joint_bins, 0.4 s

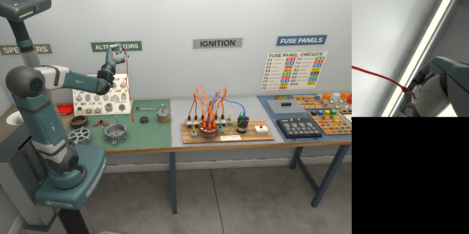R joints -75 -9 134 -69 -58, 207 483 1500, 71 69 18, -59 42 69, 0, tips 19 36 106, 19 54 108, 7 45 63. Torso joints 745. Base. Camera 607 -596 1895, -13 80 -58, 99 14 -2

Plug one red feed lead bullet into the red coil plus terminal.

128 128 128 128 128 0 128 128 128 128 128 128 128 128 128 128 128 128 128
